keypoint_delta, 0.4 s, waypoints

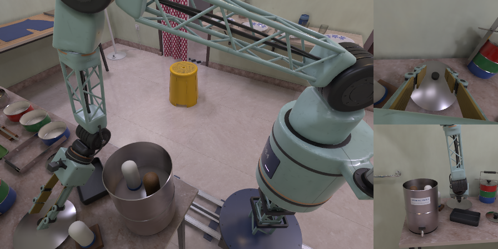R -507 720 293, -55 61 -57, -73 -1 69, 66. Camera 799, 0 69 72, 100 0 0

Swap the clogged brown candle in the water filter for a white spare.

R550362522564527512541522463
